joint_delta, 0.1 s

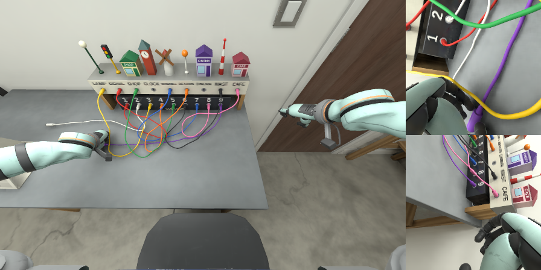R joints 68 101 -66 131 70 -45 26, 479 -315 128, 31 -30 -90, 69 72 0, 23, tips 13 15 90, 13 64 91, 5 37 62. L joints 38 90 -56 124 45 -74 84, 449 422 1, 0 42 -91, -100 0 0, 12, tips 15 -22 90, 14 -57 92, 5 -36 62. Torso joints 195. Base. Head 0 46. Camera 167 0 502, 55 0 -83, 0 -100 0

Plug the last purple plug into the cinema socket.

R500500500500500500501499t500500500i500501500m500500499 L498498499498498501498499t500500500i500501500m500500500 B500500500 E501500
